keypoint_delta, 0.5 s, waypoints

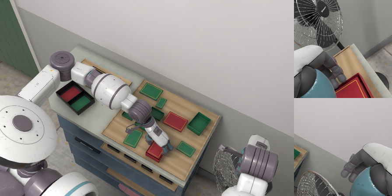R 372 950 419, 0 100 0, 61 0 79, 76, tips 22 10 153, 30 107 155, 6 106 155. L 93 1344 653, 2 100 3, -85 0 53, 64, tips 19 -11 152, 30 -97 154, 6 -94 155. Base. Camera 2267, 2 81 58, 100 -3 0

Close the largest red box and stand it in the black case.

R500500500497500497503500504t500500500i500500500m500500500 L500500500504500498496500502t500495501i500499501m500499500 B500500500
